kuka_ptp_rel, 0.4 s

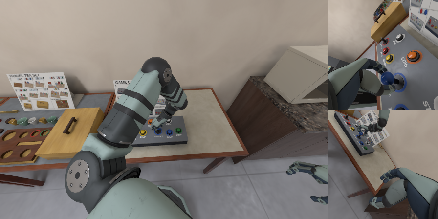R joints 146 78 63 126 67 -24 -81, 392 -259 1133, 0 1 -100, 65 76 0, 53, tips 13 6 105, 20 72 105, 5 72 105, -8 34 55. L joints 119 6 11 98 46 -48 126, 395 298 917, 0 1 -100, 87 -50 0, 37, tips 13 -14 105, 20 -64 106, 6 -64 106, -8 -34 56. Torso joints 789. Base. Head 36 49. Camera 117 44 1519, 53 39 -76, 59 -81 0

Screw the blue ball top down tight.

L: PTP_REL {A1 1.64, A2 -3.39, A3 -0.94, A4 4.76, A5 -1.37, A6 6.72, A7 -6.61}
L: GRIP(15.1)
L: SET_thumb({thumb_x -0.4, thumb_y -4.2, thumb_z 0.1})
L: SET_index({index_x 0.3, index_y 6.6, index_z 0.0})
L: SET_middle({middle_x 0.0, middle_y 9.0, middle_z 0.1})
